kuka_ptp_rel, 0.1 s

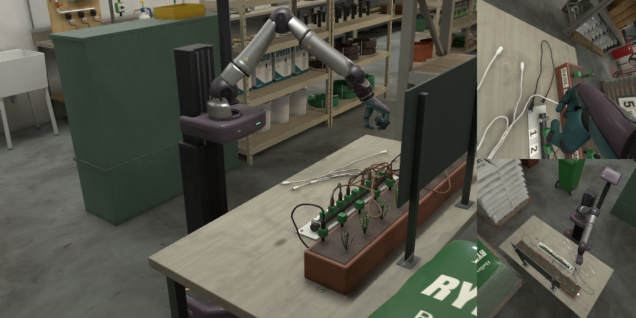R joints -52 44 -29 87 35 25 -45, 566 311 183, 7 -27 -96, 67 72 -16, 6, tips 17 31 106, 18 62 108, 6 43 74, -10 40 66, -21 40 59. Torso joints 738. Base. Camera 1397 -1397 845, -62 68 -38, 75 66 -6

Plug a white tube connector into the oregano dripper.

PTP_REL {A1 0.08, A2 0.86, A3 -0.33, A4 -1.35, A5 1.07, A6 2.48, A7 3.22}
GRIP(6.6)
